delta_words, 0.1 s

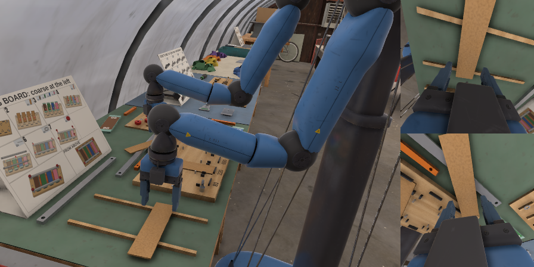R -127 470 1119, 9 100 -1, -62 6 78, 62. L -60 473 665, 0 100 0, -98 0 19, 70. Base. Camera 530, 3 38 92, 100 -9 0

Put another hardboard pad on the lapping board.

R left 5 down 12 near 6 tipnear 1 tipright 3 L right 0 B500500500
